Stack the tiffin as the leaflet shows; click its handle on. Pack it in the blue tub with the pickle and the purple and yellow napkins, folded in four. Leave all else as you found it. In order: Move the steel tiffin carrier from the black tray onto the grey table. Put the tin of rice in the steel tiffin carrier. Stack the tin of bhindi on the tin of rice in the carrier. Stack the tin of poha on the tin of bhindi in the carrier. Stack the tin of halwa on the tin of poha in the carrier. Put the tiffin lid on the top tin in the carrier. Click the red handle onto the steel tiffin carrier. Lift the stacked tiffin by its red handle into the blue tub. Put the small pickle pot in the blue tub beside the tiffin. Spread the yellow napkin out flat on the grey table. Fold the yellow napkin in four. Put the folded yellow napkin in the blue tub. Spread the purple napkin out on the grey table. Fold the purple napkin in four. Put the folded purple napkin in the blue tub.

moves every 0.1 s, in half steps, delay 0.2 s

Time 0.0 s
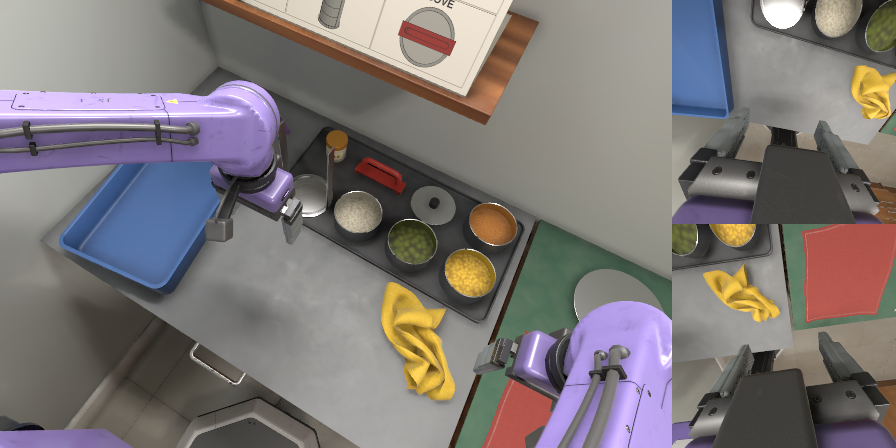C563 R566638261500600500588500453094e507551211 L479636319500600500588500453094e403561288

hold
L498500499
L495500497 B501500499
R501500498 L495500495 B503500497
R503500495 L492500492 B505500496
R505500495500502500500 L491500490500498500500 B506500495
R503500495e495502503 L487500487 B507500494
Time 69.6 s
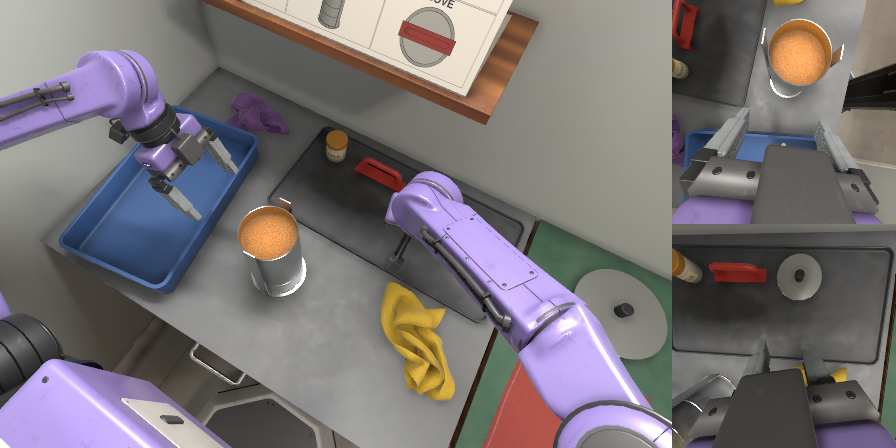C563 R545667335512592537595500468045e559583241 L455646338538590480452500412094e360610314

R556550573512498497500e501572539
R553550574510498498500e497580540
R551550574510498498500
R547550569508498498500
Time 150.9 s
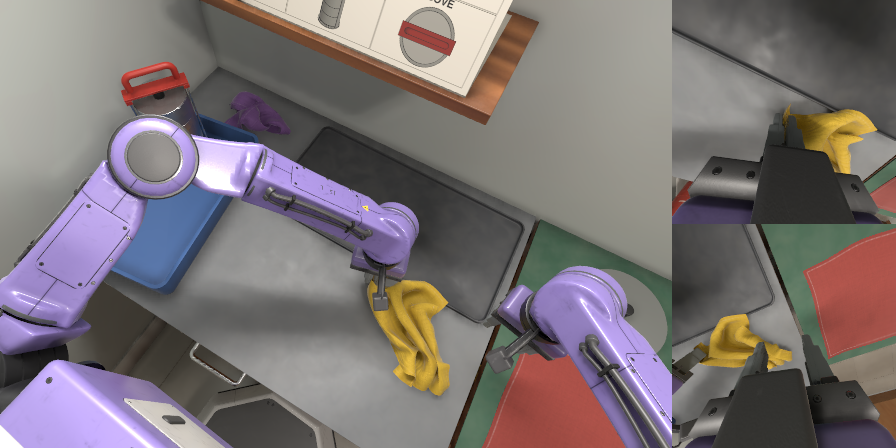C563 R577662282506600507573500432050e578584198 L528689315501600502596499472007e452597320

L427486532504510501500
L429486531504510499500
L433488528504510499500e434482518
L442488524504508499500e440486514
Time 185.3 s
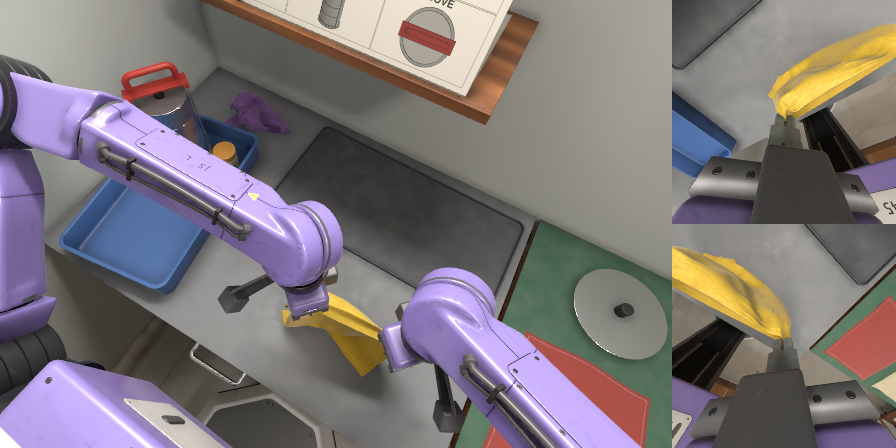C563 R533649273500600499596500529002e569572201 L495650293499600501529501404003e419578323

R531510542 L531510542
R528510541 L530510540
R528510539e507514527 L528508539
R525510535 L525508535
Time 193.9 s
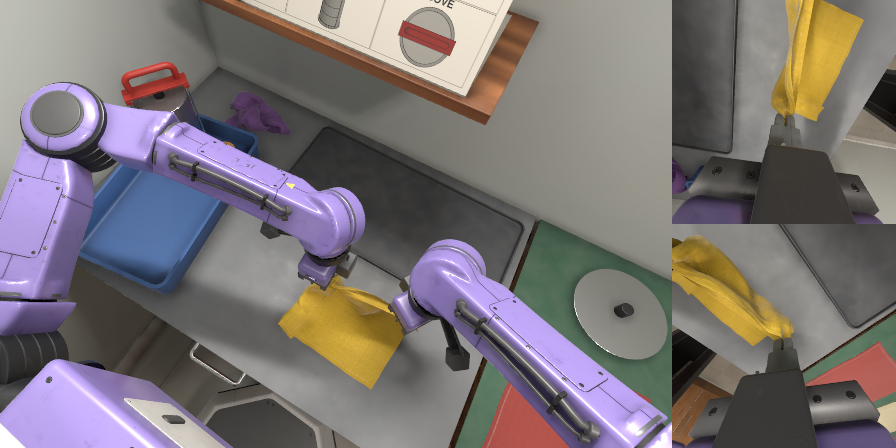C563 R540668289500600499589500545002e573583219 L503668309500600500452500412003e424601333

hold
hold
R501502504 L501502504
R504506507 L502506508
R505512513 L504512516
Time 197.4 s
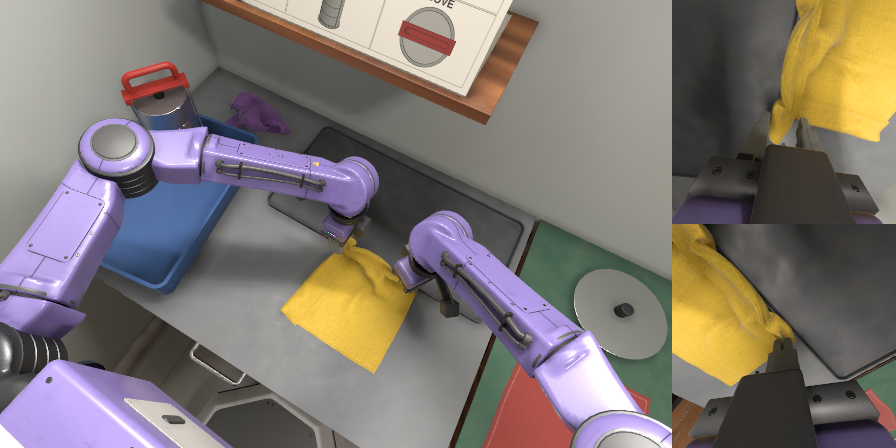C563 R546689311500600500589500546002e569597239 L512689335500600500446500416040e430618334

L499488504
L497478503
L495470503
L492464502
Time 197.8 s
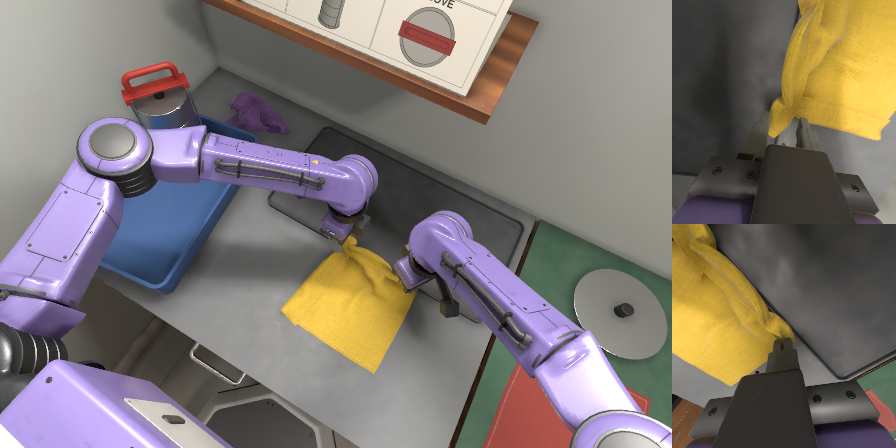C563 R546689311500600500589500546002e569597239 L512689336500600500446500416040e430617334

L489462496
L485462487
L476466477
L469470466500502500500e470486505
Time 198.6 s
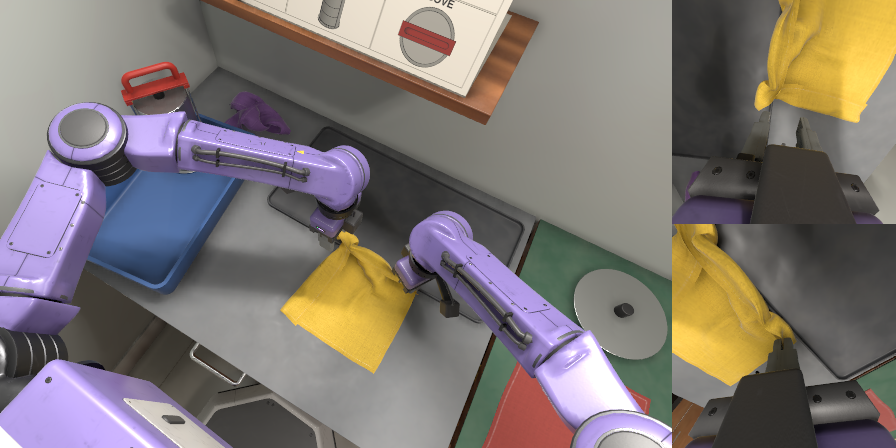C563 R546689311500600500589500546002e569597239 L507678333500600500446500416040e423611335

L488494484
L494496493500500500500
hold
hold
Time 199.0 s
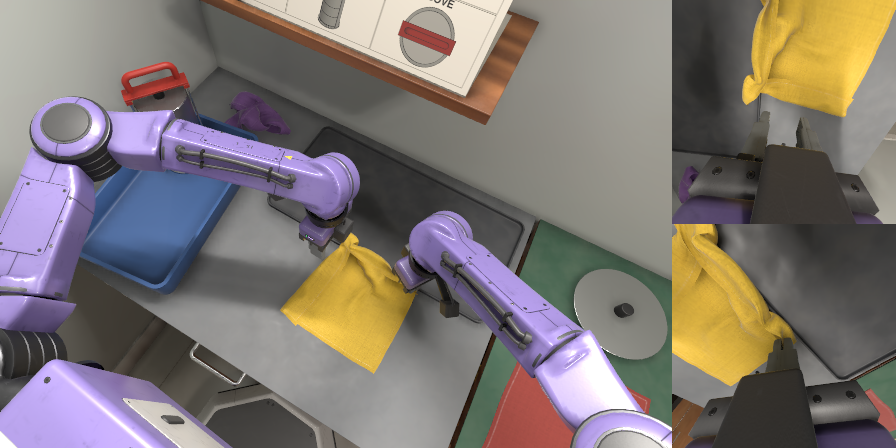C563 R546689311500600500589500546002e569597239 L503676327500600500445500416040e420609335

hold
L499504494500500500520
L499510488
L499522478500498500500
L498530467
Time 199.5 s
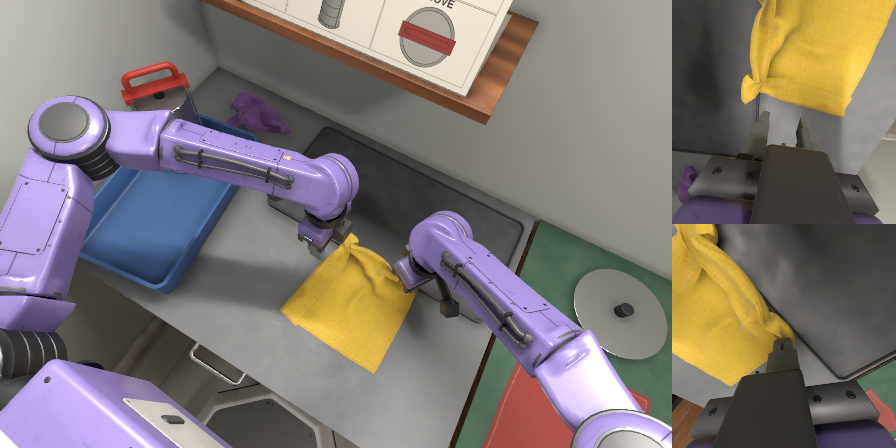C563 R546689311500600500589500546002e569597239 L503675327500600500445500416045e420609335

L498542455e508516500
L496548450500498500500e511524502
L496550448500496500500
L497548451500496500500
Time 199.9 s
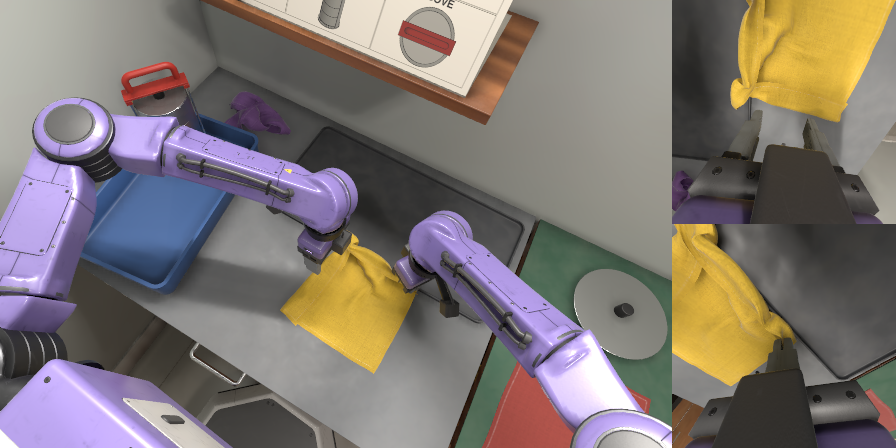C563 R546689311500600500589500546002e569597239 L502679323500600500446500416060e421610335

L496546458
L498544466500498500500
L498540476
L498538482
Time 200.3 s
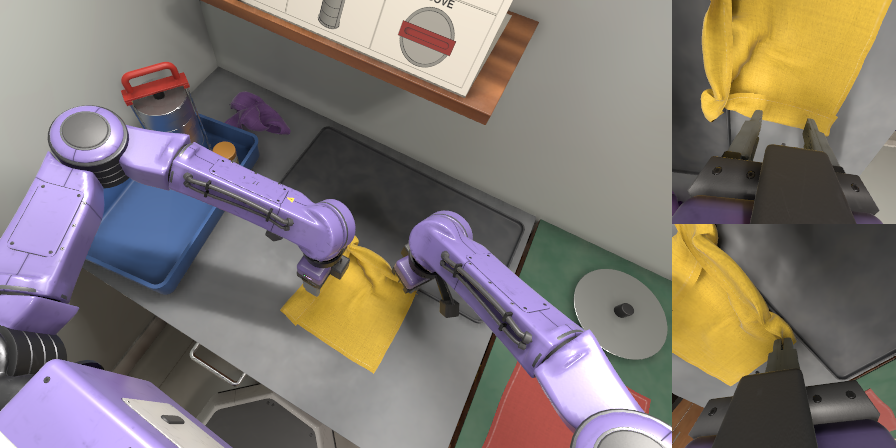C563 R546689311500600500589500546002e569597239 L502688314500600500448500415060e423614335

L497532488
L498528490e504522501
Re503506497 L499520494
L499514496
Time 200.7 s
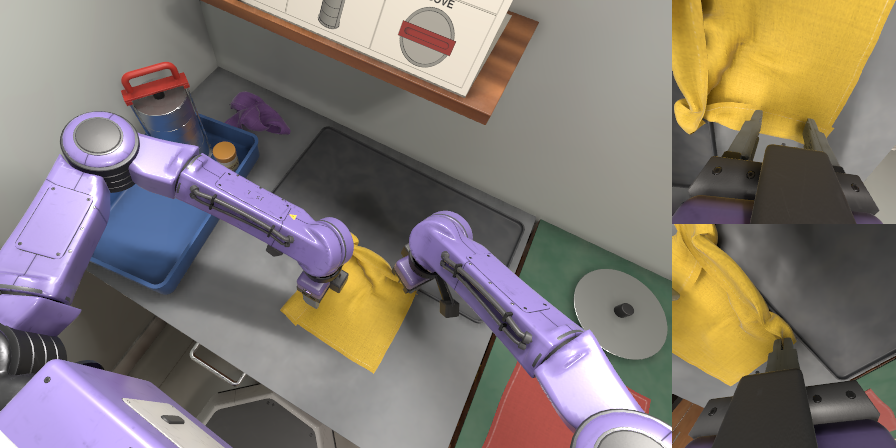C563 R546689311500600500589500546002e569597239 L502695310500600500448500414060e425616335

L500508498
hold
hold
hold
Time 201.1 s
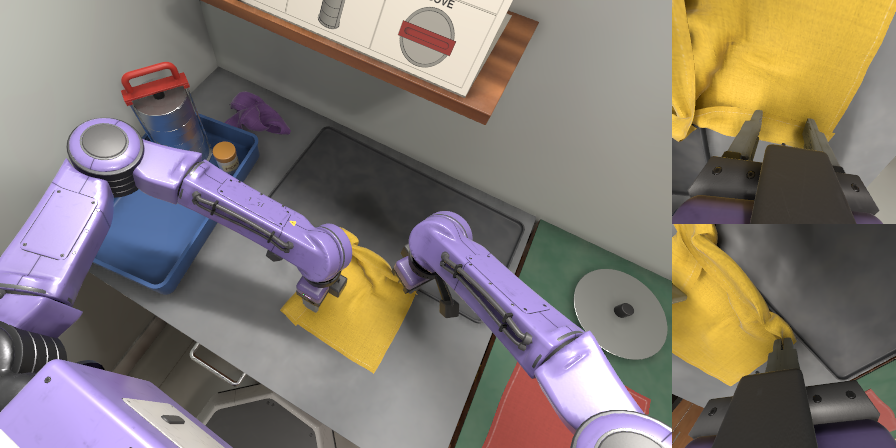C563 R546689311500600500589500546002e569598239 L501698310500600500448500415060e425619335

hold
L500502500
hold
hold
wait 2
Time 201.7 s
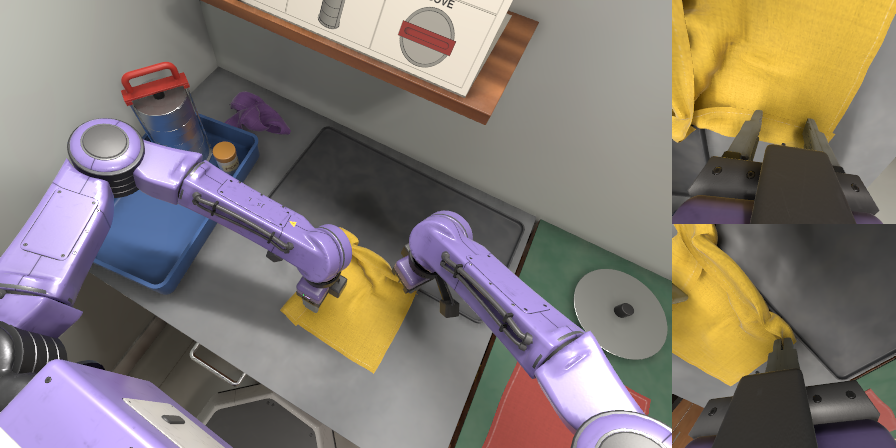C563 R546689311500600500589500546002e569598239 L501698310500600500448500414060e425619335

hold
L500502500
L496502501
L488502501
L482502502
L478502503
L476504504
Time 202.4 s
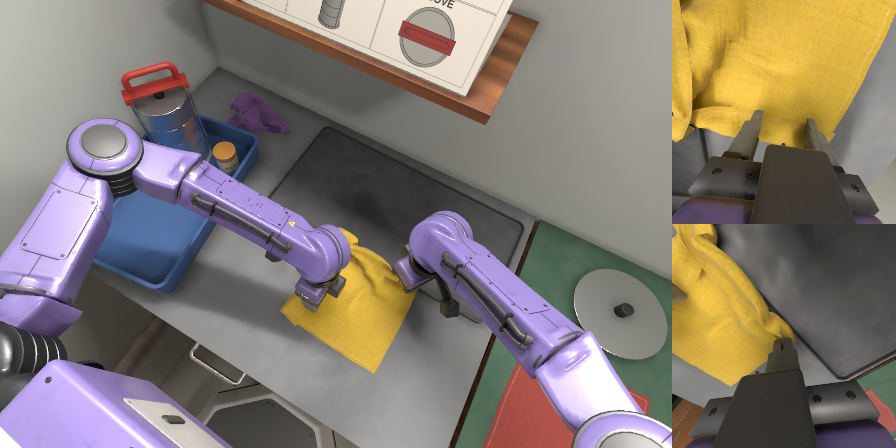C563 R546689311500600500589500546002e569598239 L501698310500600500448500415060e425619335

L476504504
L476502504
L476502504
L476502504
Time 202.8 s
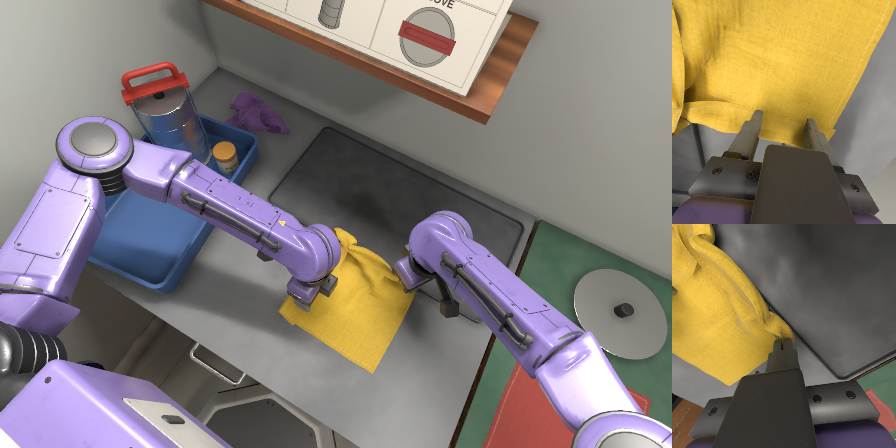C563 R546689311500600500589500546002e569598239 L497699310500600500448500414060e421619336

L476502504
L476502504
L476502504
L476502504
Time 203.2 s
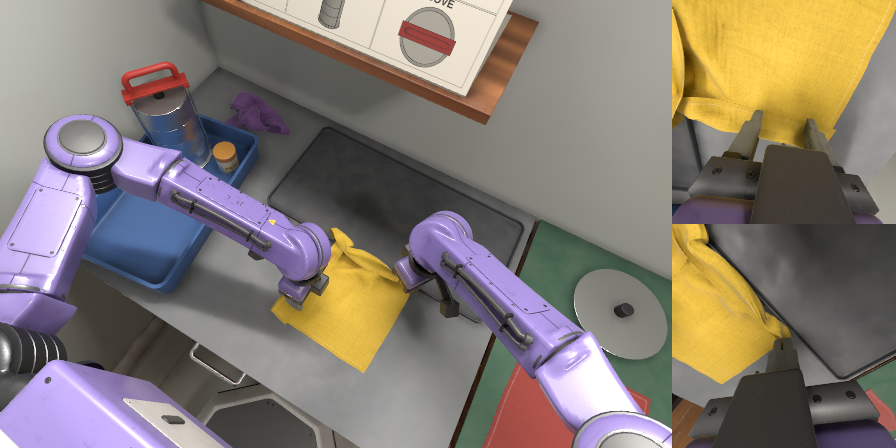C563 R546689311500600500589500546002e569598238 L493699311500600500448500415060e417619336

L476502504
L476502504
L476502504
L476502504
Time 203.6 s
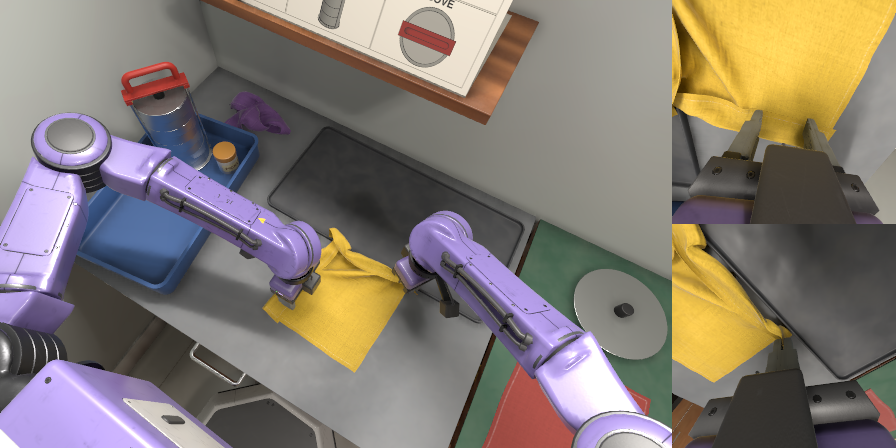C563 R546689311500600500589500546002e569598239 L490699311500600500448500415060e414618337

L474502504
L480502503
hold
hold
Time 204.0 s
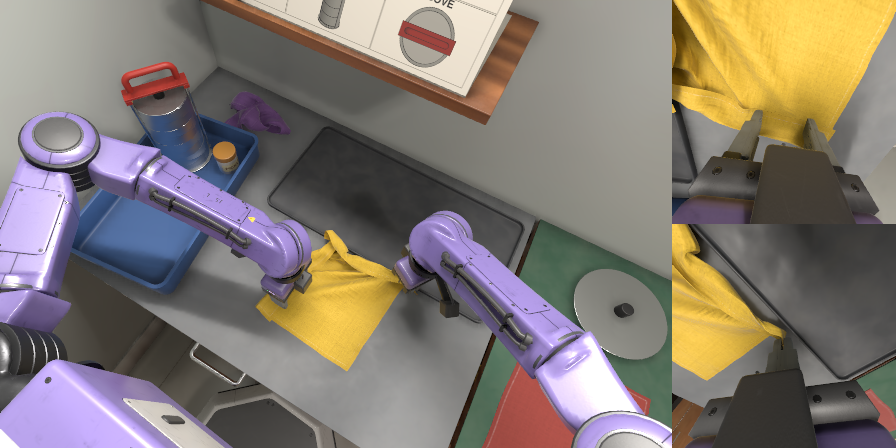C563 R546689311500600500589500546002e569598239 L486699312500600500448500415060e410618336

L498502500
hold
hold
hold
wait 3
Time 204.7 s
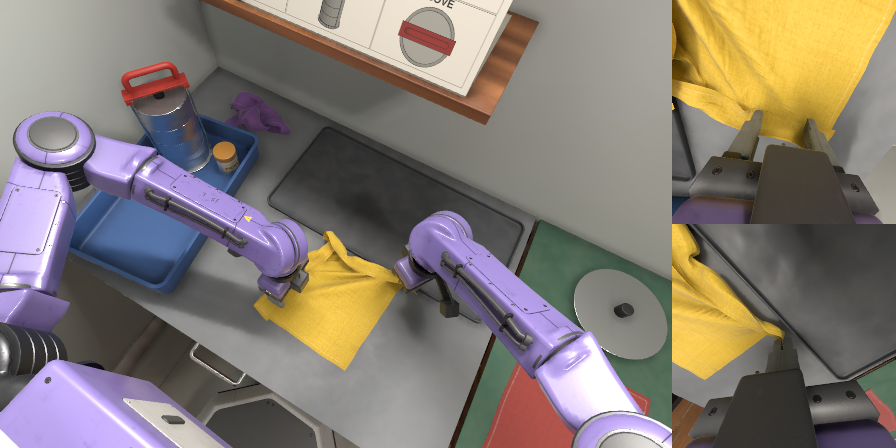C563 R546689311500600500589500546002e569598239 L484699312500600500448500415060e408618336

hold
L498502500
L494502499
L488502501
L484502502
L482502502
L480502503
L480502503
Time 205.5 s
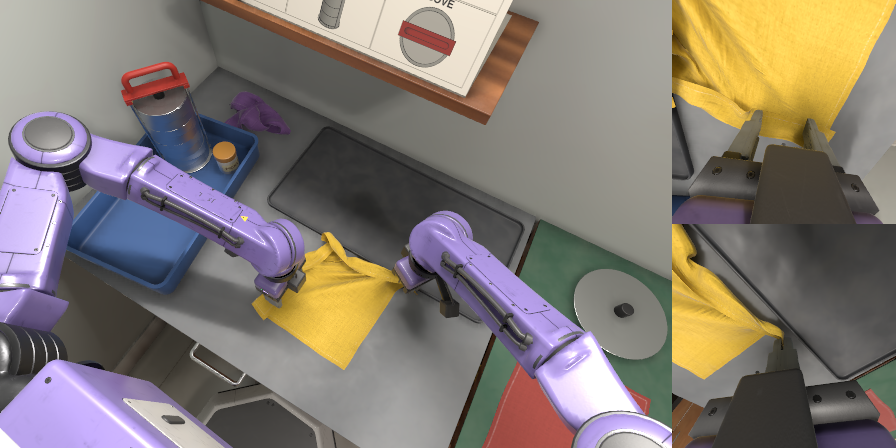C563 R546689311500600500589500546002e569598239 L483699312500600500448500415060e407618336

L480502503
L482502502
L486502501
L492502500
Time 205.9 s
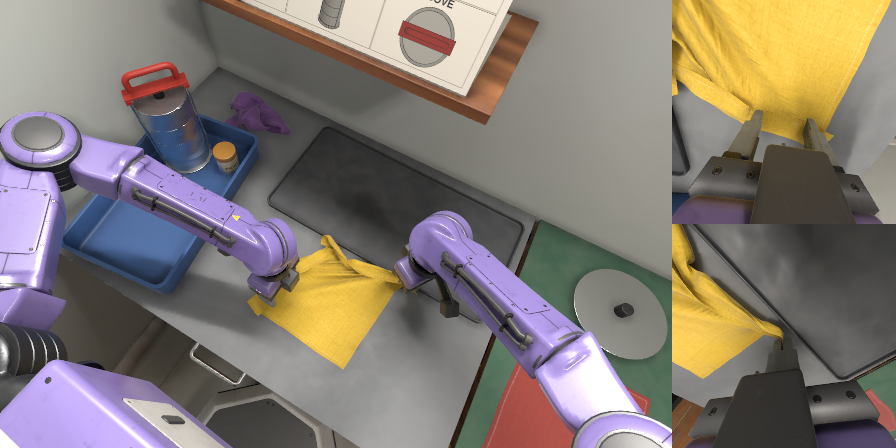C563 R546689311500600500589500546002e569598239 L480699313500600500448500415060e404617336

hold
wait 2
L500496500
L500492500
L500480498
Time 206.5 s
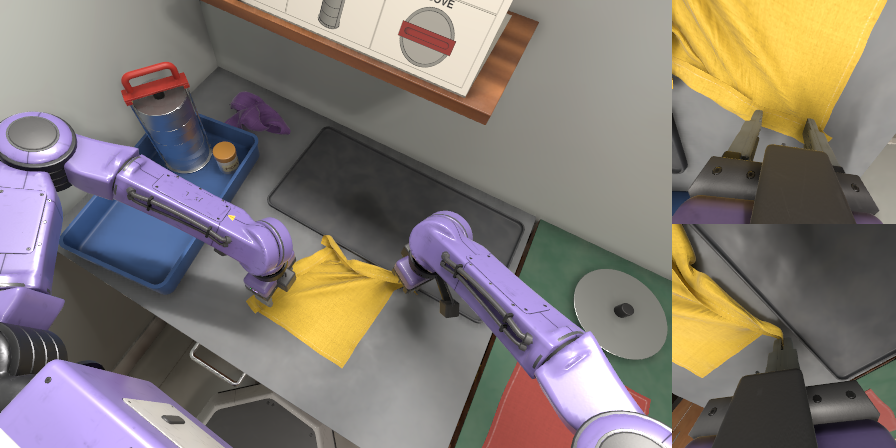C563 R546689311500600500589500546002e569598239 L478699313500600500448500415060e402617336

L500470498500498500500
L499460494500492500500
L497458488500486500500
L495460481500478500500
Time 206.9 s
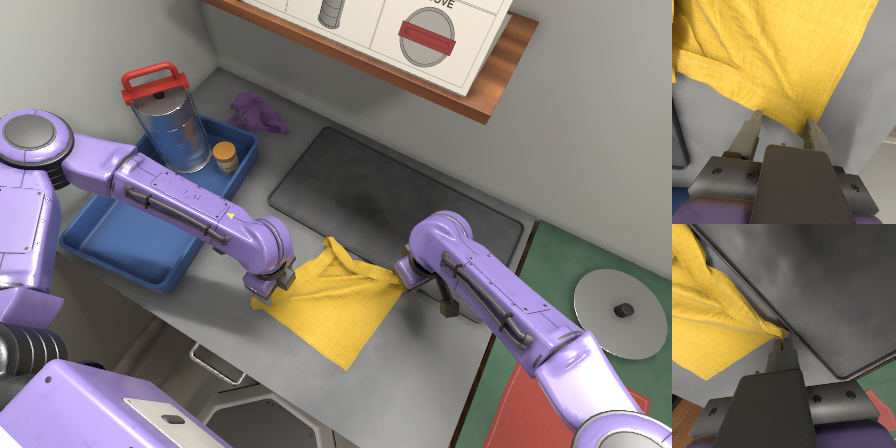C563 R546689311500600500589500546002e569598239 L478696313500600500448500414060e402616336

L492464475500470502500
L491468469499464502500e500480498
L490470467499462502500
L493474469498464500500
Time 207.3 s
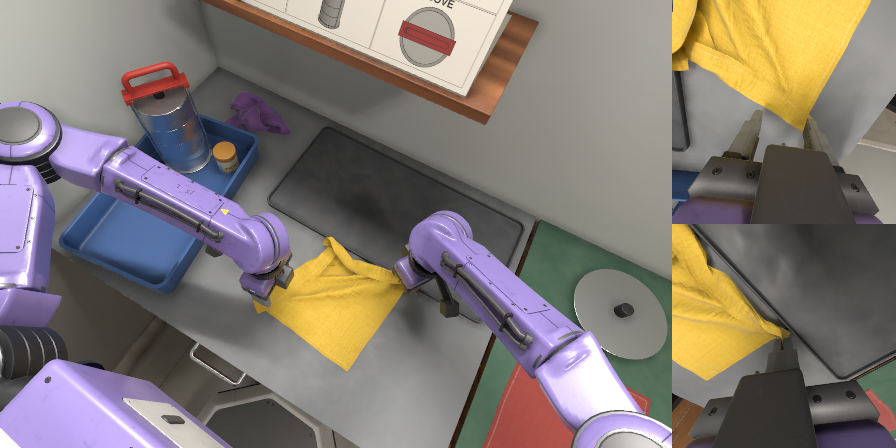C563 R546689311500600500589500546002e569598239 L477690310500600500458500409060e401611335

L493476473500468500500
L495482479500474500500
L496488484500482500500
hold
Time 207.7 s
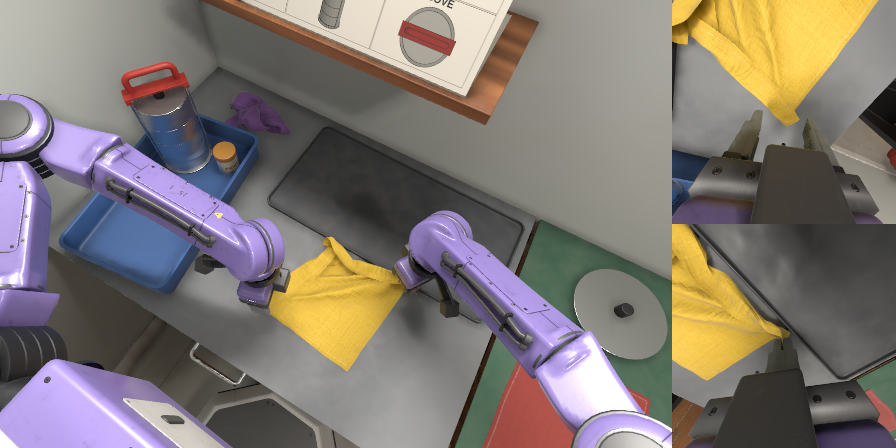C563 R546689311500600500589500546002e569598239 L476685306500600500476500403060e401608335

hold
hold
hold
L498502499500502500493
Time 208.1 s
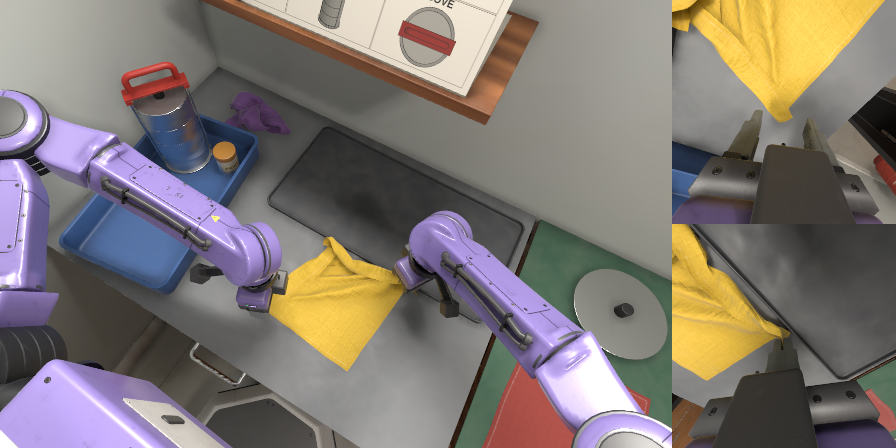C563 R546689311500600500589500546002e569598239 L476683303500600500485500401060e401606334

L495506495500506500500
L490512492500514500493
L487520489500520500500
L484526485500526500493
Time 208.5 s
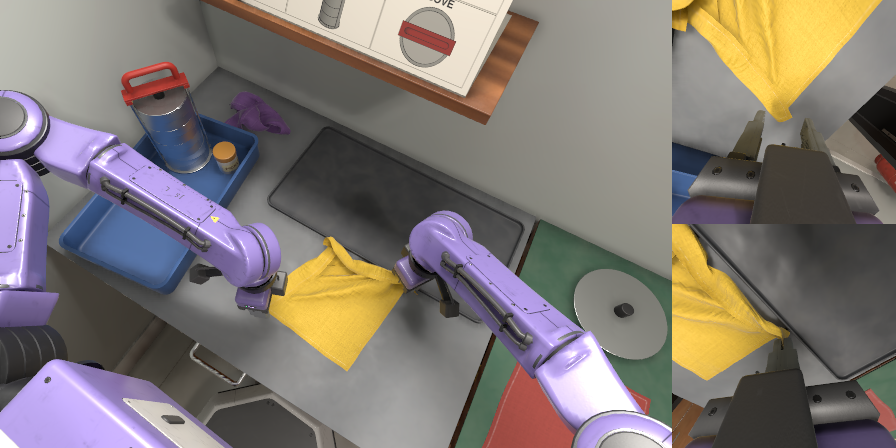C563 R546689311500600500589500546002e569598239 L475684303500600500484500401046e401606334

L481530482500530500500e494526501
L482532484500528500493e494528501
L485534487500522500500e495528503
L489534490500514500500
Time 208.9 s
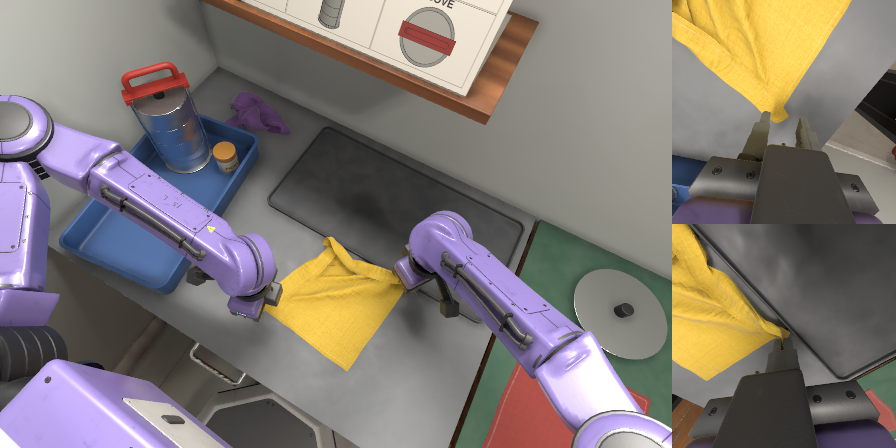C563 R546689311500600500589500546002e569598239 L473688300500600500469500405032e400609335

L494534493500508500500
L497532497
L498528499
L500520498
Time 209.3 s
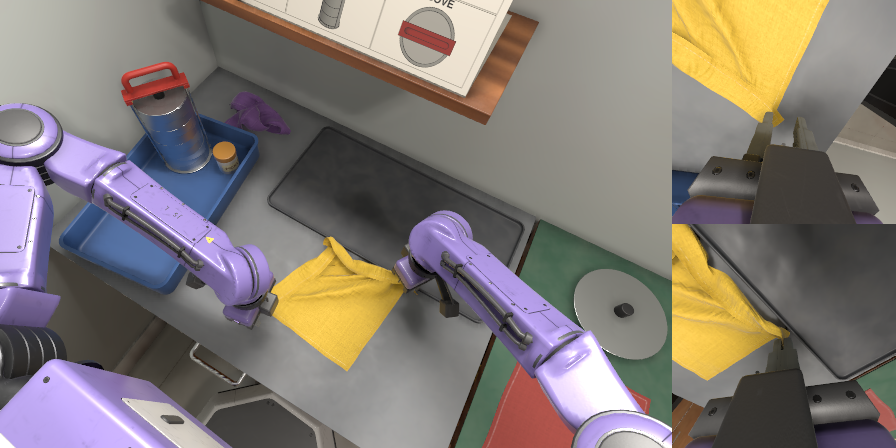C563 R546689311500600500589500546002e569598239 L471694299499600500461500408032e400613335

L500514498
L500508500
hold
hold
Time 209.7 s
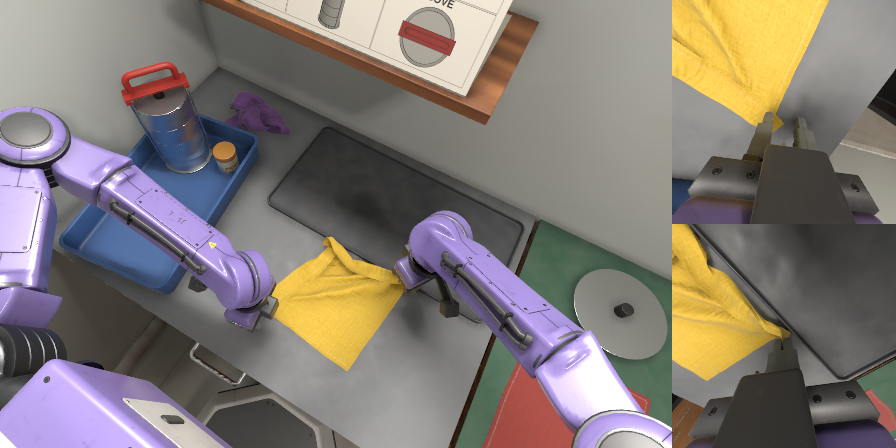C563 R546689311500600500589500546002e569598239 L471697298499600500461500408032e401615336

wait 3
L500502500
hold
L500504500
hold
L500504500
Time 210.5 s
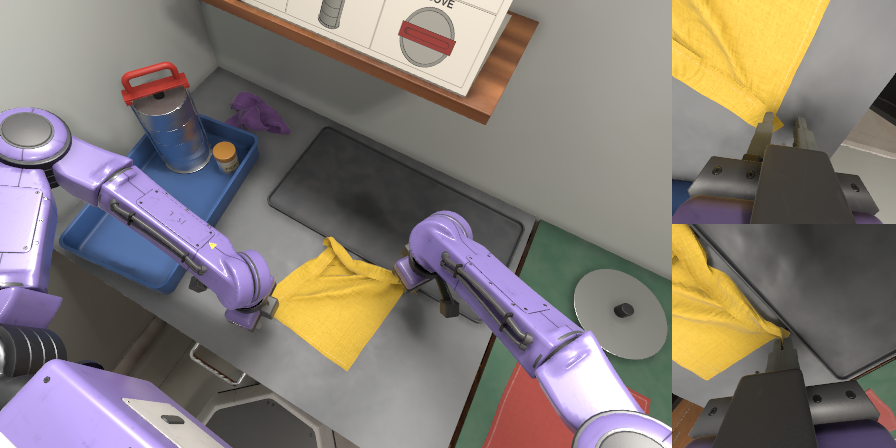C563 R546689311500600500589500546002e569598239 L471698299500600500461500408032e401615336

hold
L500504498
hold
hold
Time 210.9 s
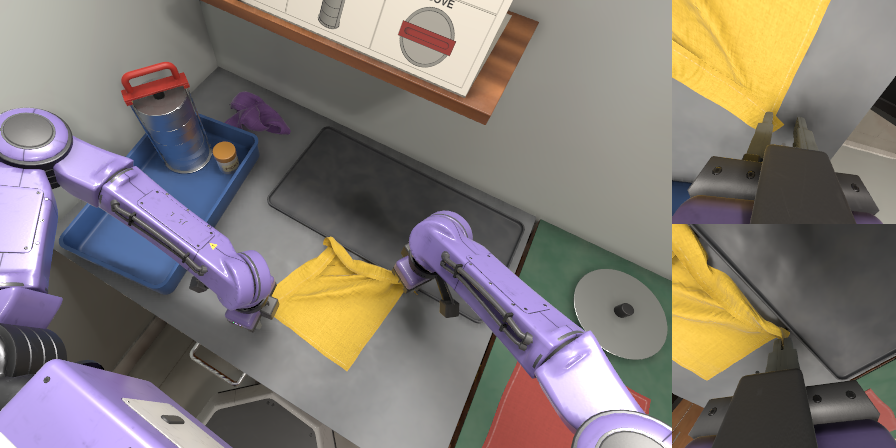C563 R546689311500600500589500546002e569598239 L471698299499600500461500408032e401615336

hold
L500502502505500497496
L501504504511500495492
L501504506515500492500
L501504506515502494500
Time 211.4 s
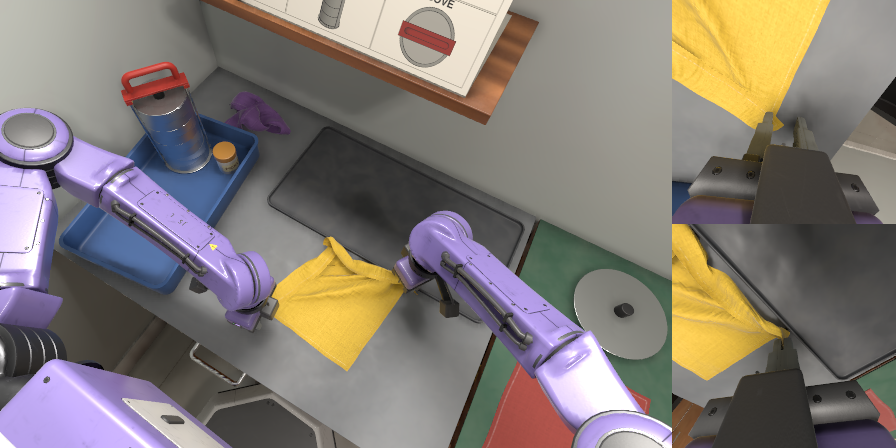C563 R546689311500600500589500546002e569598239 L471699299500600501461501408028e401615336

L503502503515502494500
L503504503513500495496
L503504505509500496500
L504504509505500497496
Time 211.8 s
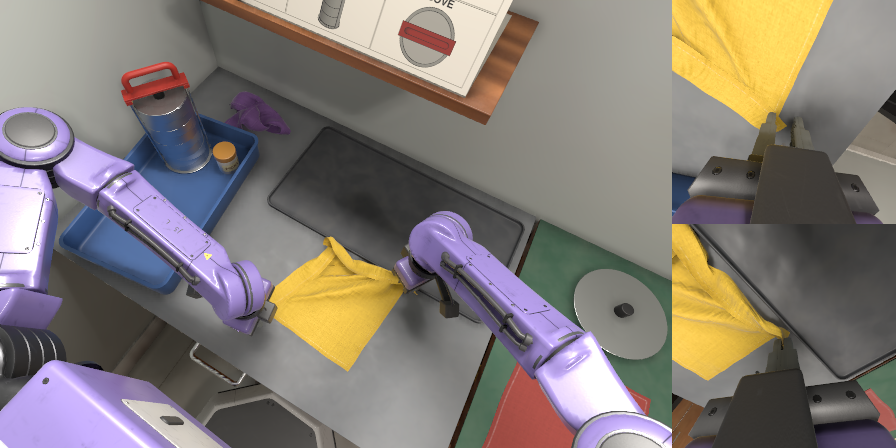C563 R546689311500600500589500546002e569598239 L471699299503600509461509408024e402615336

hold
L505504511502500500496
hold
L505504511502500500495
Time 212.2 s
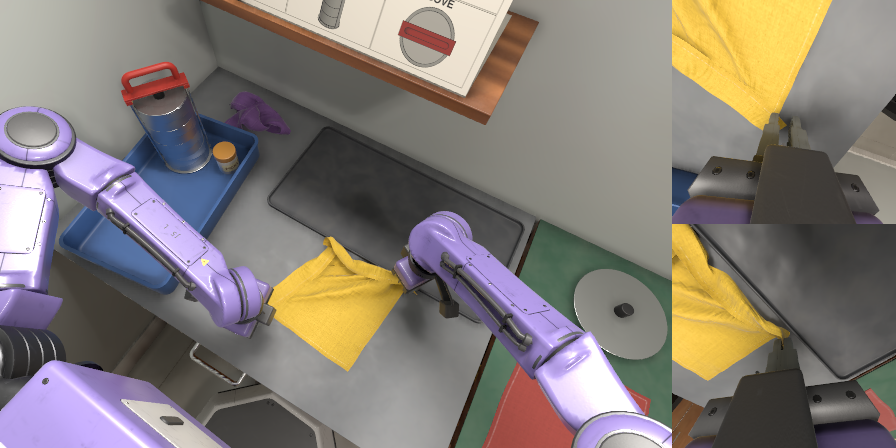C563 R546689311500600500589500546002e569598239 L471699299505599512461513409017e403614336

L505504513
L504502509502500500497
L505502511
hold
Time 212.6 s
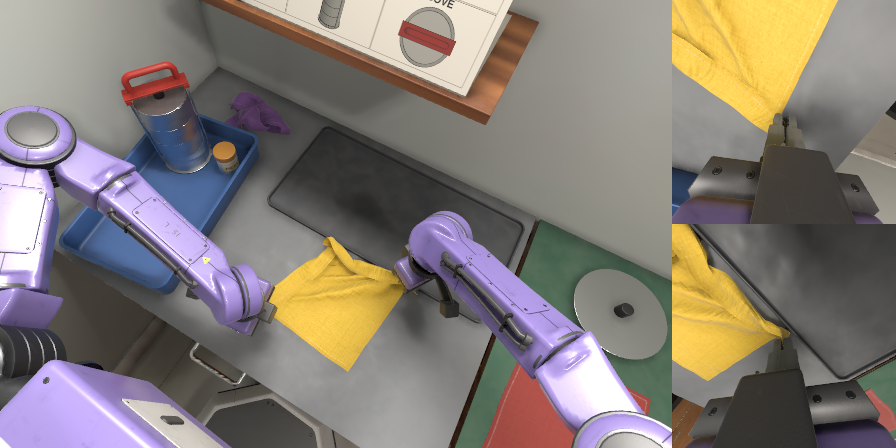C563 R546689311500600500589500546002e569598239 L471699300505599512461513409007e403614336

hold
L500502502
hold
L500502502
hold
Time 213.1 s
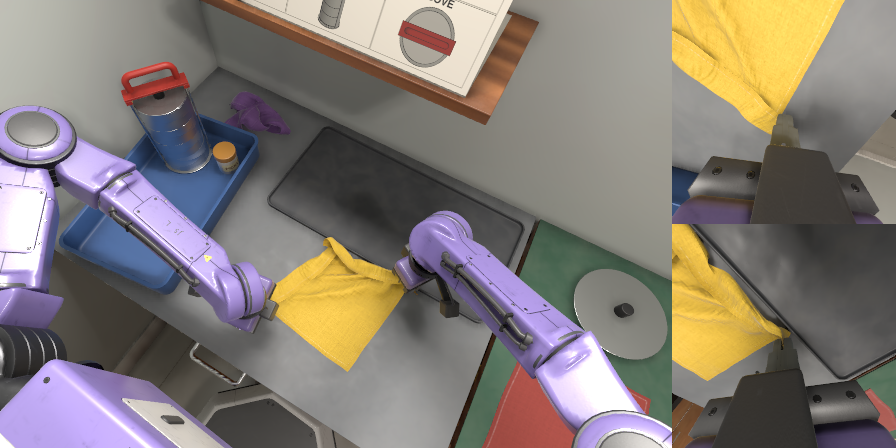C563 R546689311500600500589500546002e569598239 L472699301505599513461514409000e403614336

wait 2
L500498502500500500520
L500492500
L497486497e492496500
L497478497500498500500e493494498
L500472498498494500500e491490498
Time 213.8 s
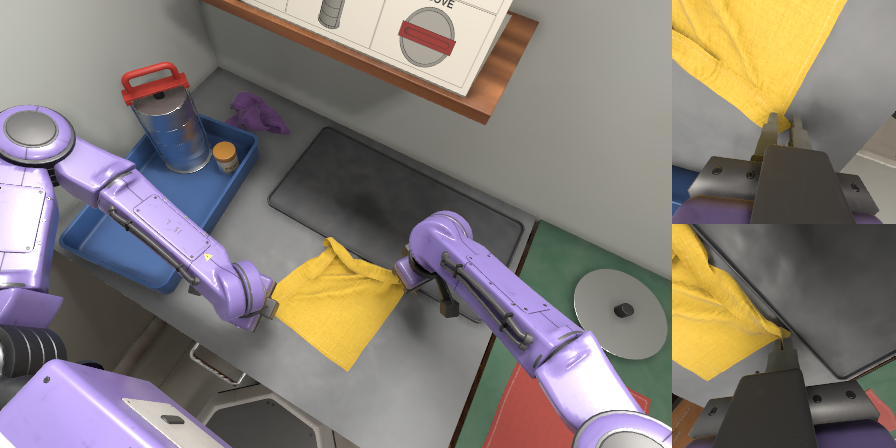C563 R546689311500600500589500546002e569598239 L472698302505599513461514409020e403614336

L502472501498488500540
L508474506498480499540
L511482512498472499525
L513488513496466499500
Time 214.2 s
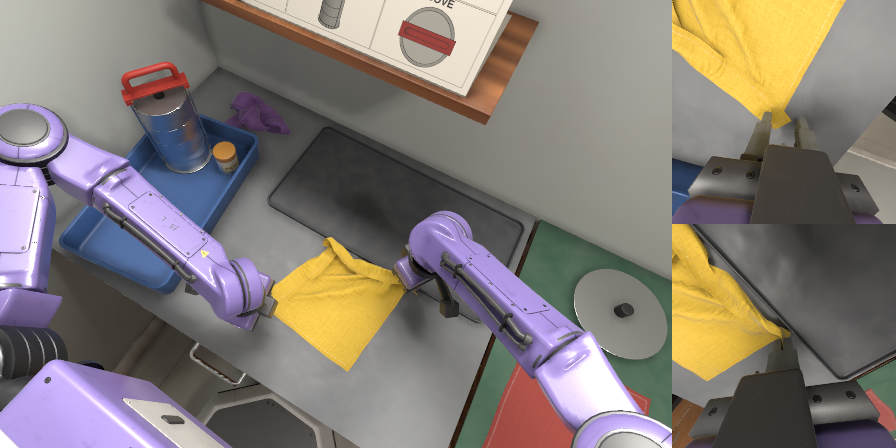C563 R546689311500600500589500546002e569598239 L472694302505599513463513408051e401612335

L516492517496462499500
L516492515494460499500
L516492517496458499500e512494499
L516492517496458499500e510496500
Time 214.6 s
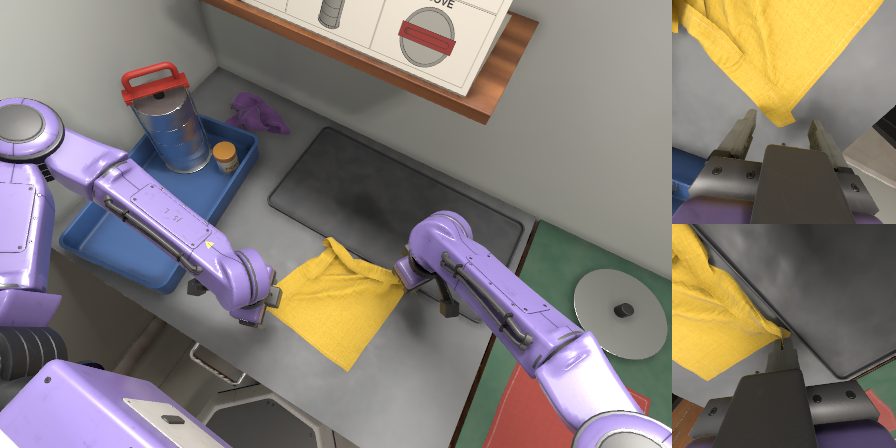C563 R546689311500600500589500546002e569598239 L474692303504599512478512403076e402610335

L516494517496458501500e511496502
L516494517496460499500
L516494517496460499500
L516494517496460499500
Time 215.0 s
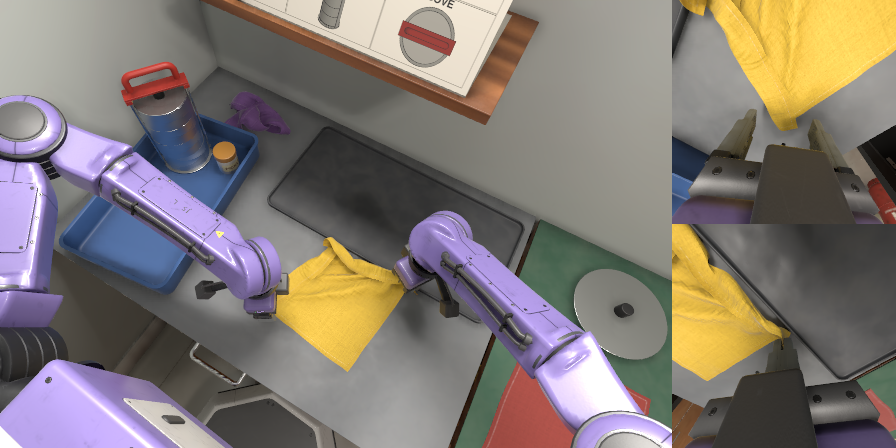C563 R546689311500600500589500546002e569598238 L477691306501600509504509401076e404609335

L516494517496460499500
L516494517494460499500
L516494517494460499500e508496500
L516494517496458499500e506498501
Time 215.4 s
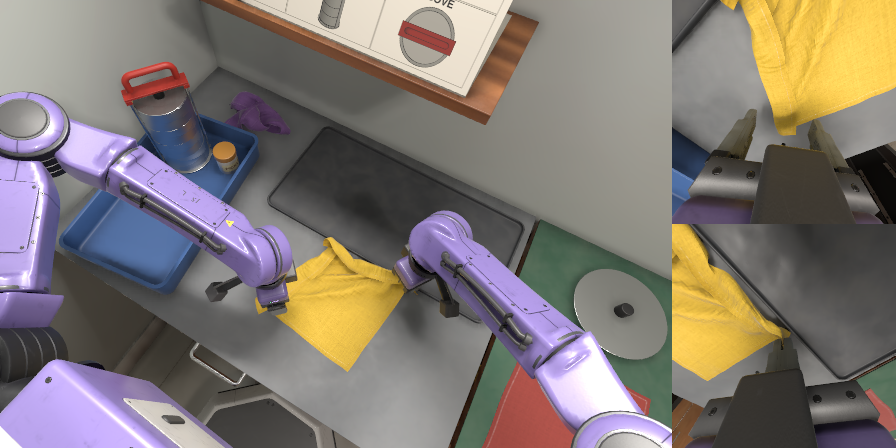C563 R546689311500600500589500546002e569598238 L479690309500600507527506404076e406607335

L516494517496460499500
L516496515496462499500
L516500515496466499500
L511510512498474500500
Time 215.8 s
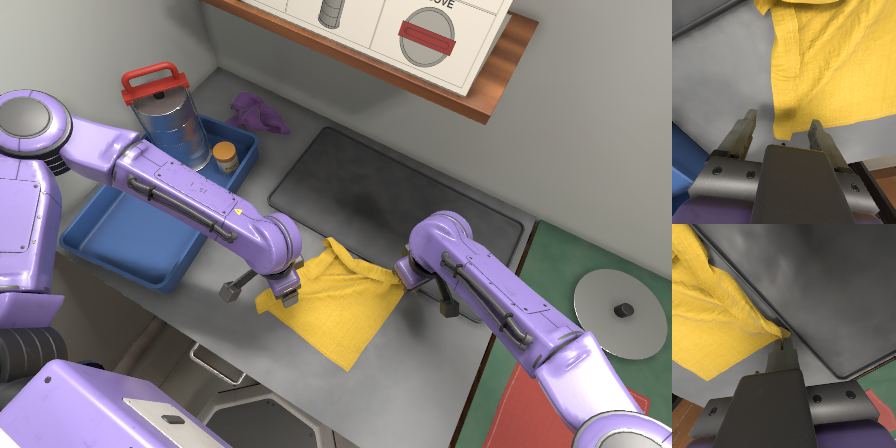C563 R546689311500600500589500546002e569598239 L482689312499600504546504412076e407606335

L509520510498482500500
L506530507
L503534505
L503534503e505526505
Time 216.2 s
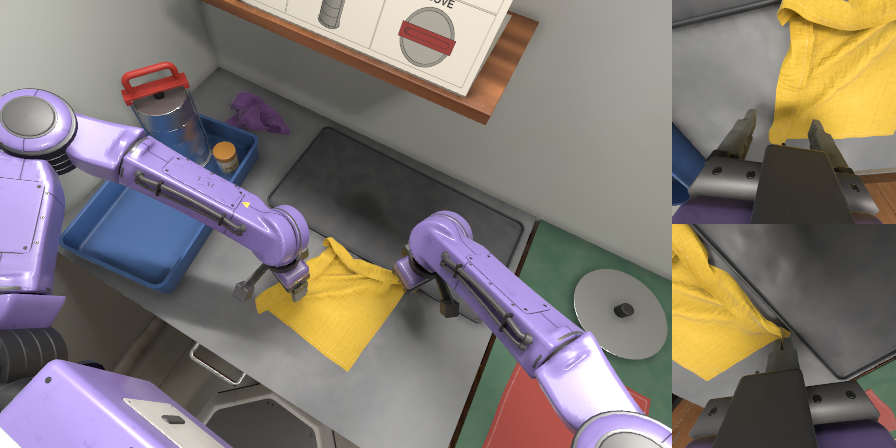C563 R546689311500600500589500546002e569598239 L484690314499600501563502422076e409606335

L503532503e503520503
L500526502e503520503
L500518502
hold
